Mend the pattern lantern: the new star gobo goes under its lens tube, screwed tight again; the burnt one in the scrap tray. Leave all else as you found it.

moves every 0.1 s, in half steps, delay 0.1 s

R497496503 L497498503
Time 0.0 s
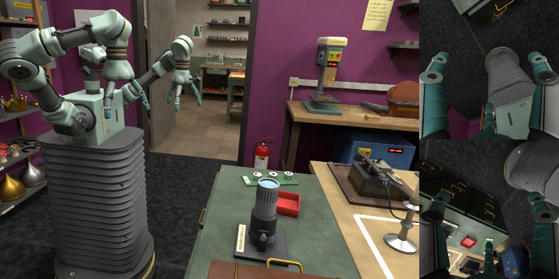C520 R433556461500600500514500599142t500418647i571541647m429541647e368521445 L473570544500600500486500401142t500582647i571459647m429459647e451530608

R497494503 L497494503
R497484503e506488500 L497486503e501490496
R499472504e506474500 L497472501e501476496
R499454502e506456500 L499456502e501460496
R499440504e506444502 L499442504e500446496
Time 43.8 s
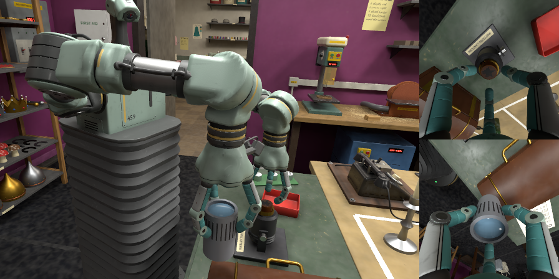C520 R510577350500600500527500404051t500467646i529516646m471517646e441515367 L546602413500600500532500595052t500534647i530483647m470483647e532548483

L499530502t500496499i494503498m506503498
L499520504t500497500i497501500m503501500
Lt500495499i494503498m506503498
Lt500501501i501499501m499499501
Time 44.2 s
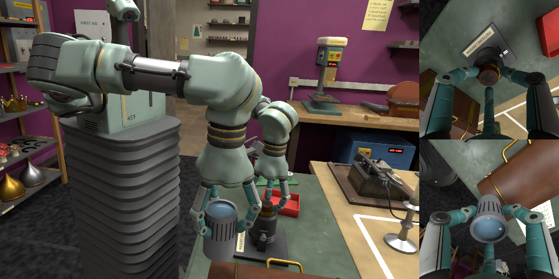C520 R510577350500600500527500404051t500467646i529516646m471517646e441515367 L546607413500600500532500595044t500530646i526485646m474485646e532551483

Lt500501501
Ri468485484 Lt500497501i498501501m502501501
Lt500495500i496502500m504502500
Lt500495500i496503500m504503500
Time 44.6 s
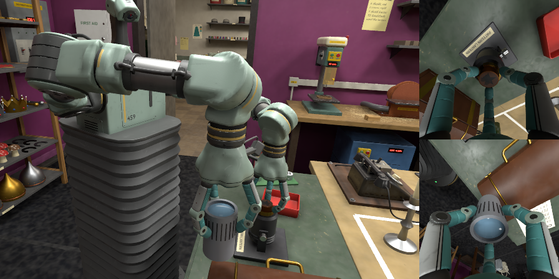C520 R510577350500600500527500404051t500467646i529517646m471517646e441515367 L546608413500600500532500595038t500527647i524486647m476486647e532551483

Lt500494498i494504498m506504498
Lt500491497i490506496m510506496
Lt500492497i491505496m509505496
Lt500494498i493504497m507504497
Lt500495498
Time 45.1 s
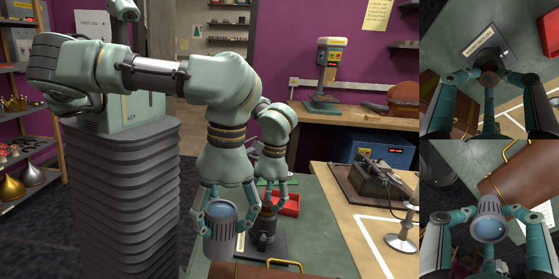C520 R510577350500600500527500404051t500467646i529517646m471517646e441515367 L546608413500600500532500595033t500524646i521487646m479488646e532551483

Li494504498m506503498
hold
Lt500495498i494503498
L499496504
L499494504m505504498
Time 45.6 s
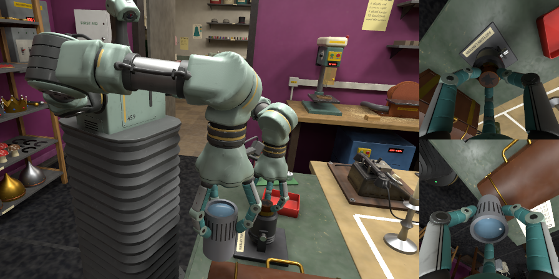C520 R510577350500600500527500404051t500467646i529517646m471517646e441515367 L546608413500600500532500595033t500524646i522487646m479487646e532551483

L499488504e493502491
L499478504
L501466509
L506458519501502498500
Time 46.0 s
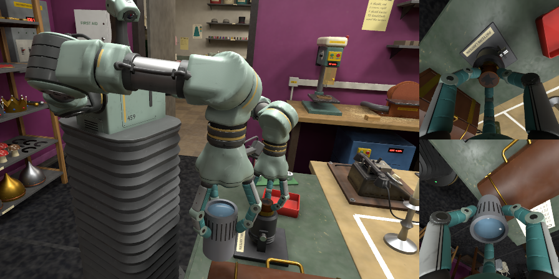C520 R510577350500600500527500404051t500467646i529517646m471517646e441515367 L546605413500600500532500595033t500524646i521487646m478488646e532551483

L514460535
L525472559
L537492578500504500500
L547514597
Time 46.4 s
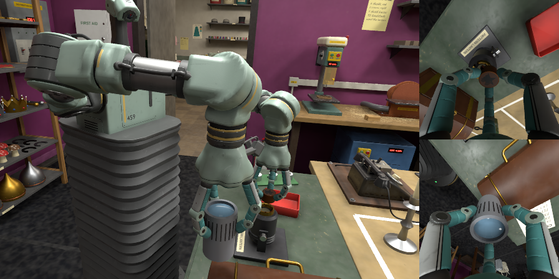C520 R510577350500600500527500404051t500467646i529517646m471517646e441515367 L549601420501600500533499594033t500524646i521487646m478488646e536548489

L554534606500506500500
L555548613500506500500
L555554613500506500500i494504497m506503497
L555556613499506502500
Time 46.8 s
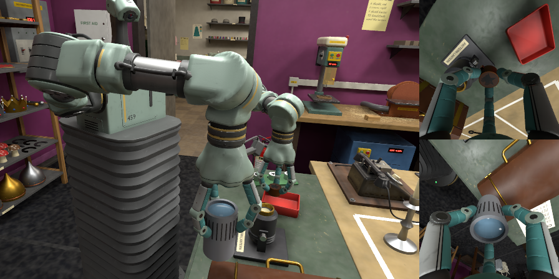C520 R510577350500600500527500404051t500467646i529517646m471517646e441515367 L558607436501600500536500593033t500524646i521487646m478488646e544552506

L555558615
L556560616500506500500i493505497m507504497
Ri469484485m532484484 L553556608t500493498i492505497m509505497
L545548594t500493497i491506496
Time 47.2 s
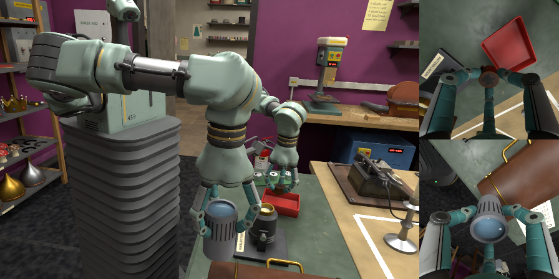C520 R510577350500600500527500404051t500467646i529517646m471517646e441515367 L567617454500600500539500592033t500524646i521488646m479487646e547558522

L535536571500504500500
L521522546
L512510526i491505497
hold
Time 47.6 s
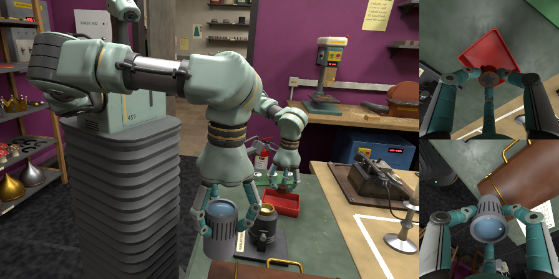C520 R510577350500600500527500404051t500467646i529517646m471517646e441515367 L572622463500600500540500592033t500524646i521488646m479487646e548561530

hold
hold
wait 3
L496498499
hold
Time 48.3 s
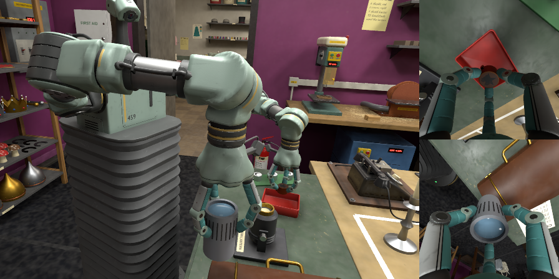C520 R510577350500600500527500404051t500467646i529517646m471517646e441515367 L572622463500600500540500592033t500524646i521488646m479487646e548561530

hold
hold
hold
L497500501
L497508501
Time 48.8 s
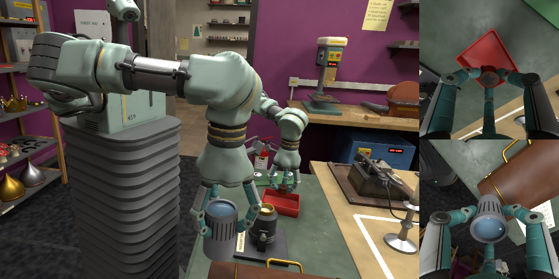C520 R510577350500600500527500404051t500467646i529517646m471517646e441515367 L572622463500600500540500592033t500524646i521488646m479487646e548561530

L497524501
L499542502
L499556502
L499560502
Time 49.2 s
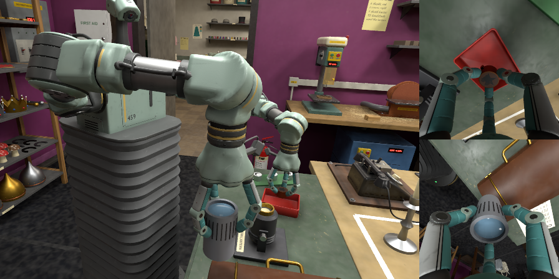C520 R510577350500600500527500404051t500467646i529517646m471517646e441515367 L572628463500600500540500592033t500524646i521488646m479487646e547564529

L497552503
L497538503t500495498i493504497m506504497
L497524503t500498499i498501499m502501499
Lt500501500i501500500m499500500
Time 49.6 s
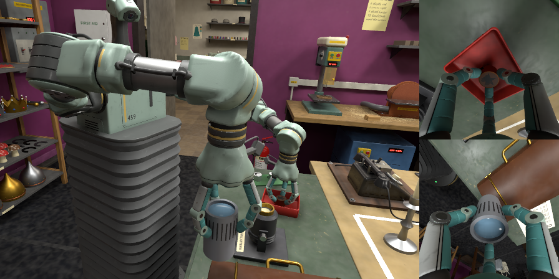C520 R510577350500600500527500404051t500467646i529517646m471517646e441515367 L572635463500600500540500592033t500525646i522487646m478487646e546569529

L497504501t500502500i502499500m498499500
Lt500503500i503498500m497498500
Lt500504500i504498500m496498500
Lt500508500i507496500m493496500
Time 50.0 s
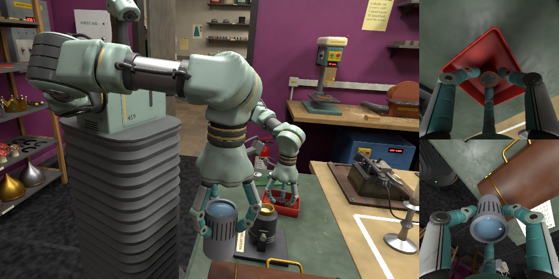C520 R510577350500600500527500404051t500467646i529517646m471517646e441515367 L572636463500600500540500592040t500528646i525486646m476486646e546569528

hold
Lt500505500
hold
L499494502
L499490502
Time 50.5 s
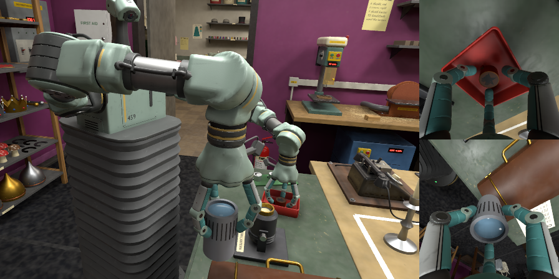C520 R510577350500600500527500404051t500467646i529517646m471517646e441515367 L572636463500600500540500592053t500535646i530483646m470482646e546569528

L499476504
L498460506t500499500i499501500m501501500
L498448521t500497499i496502499m503502499e506480517
L501442541500502500500t500499500i499500500m501501500
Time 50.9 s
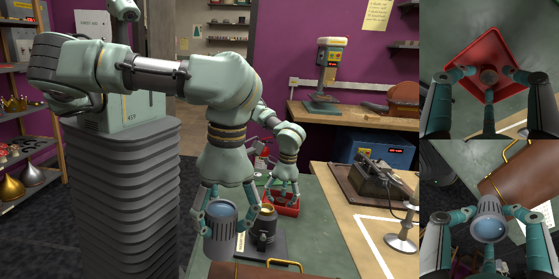C520 R510577350500600500527500404051t500467646i529517646m471517646e441515367 L572634463500600500540500591054t500535646i530483646m470482646e546568529

L504452574500506500500t500498500i497502500m503502500
L507464605500508500500t500501501i501499501m499499501
L509476628500510500500
L510484641500512500500
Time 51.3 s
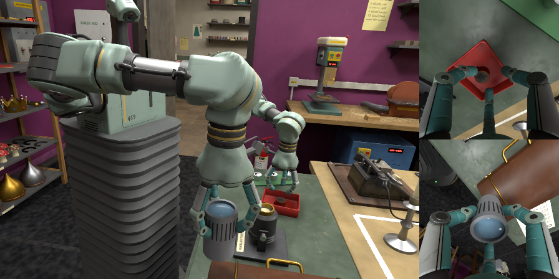C520 R510577350500600500527500404051t500467646i529517646m471517646e441515367 L573626474500600500543500590049t500533646i528484647m472484646e547563543

L510488647500512500500i501500500
L510490647500512500500
L509490634500510500500
L508490614500510500500
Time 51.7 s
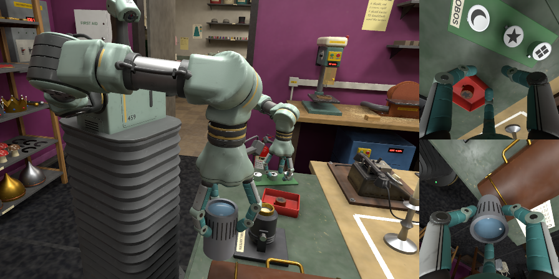C520 R510577350500600500527500404051t500467646i529517646m471517646e441515367 L575624497501600500549500587051t500534647i529483647m471483647e544561563

L503492582
L502494552
L499496525
hold
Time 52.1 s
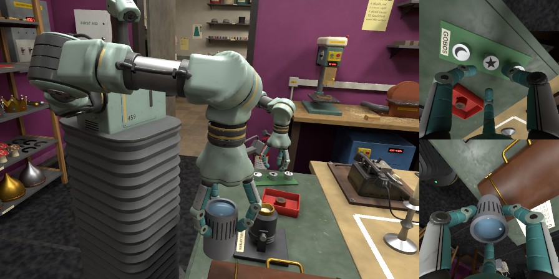C520 R510577350500600500527500404051t500467646i529517646m471517646e441515367 L576624510500600500552500585051t500534647i529483647m471483647e541559572

hold
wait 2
L497500501
L497504503
L496516505
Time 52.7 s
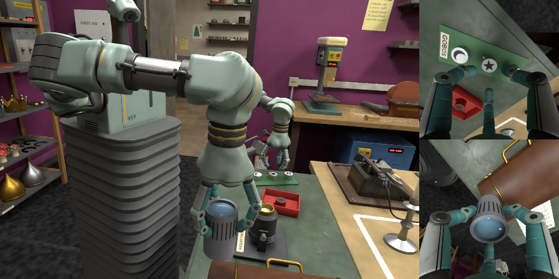C520 R510577350500600500527500404051t500467646i529517646m471517646e441515367 L576624511500600500552500586051t500534647i529483647m471483647e540559572

L495528507
L495540507
L495544507
L496542505
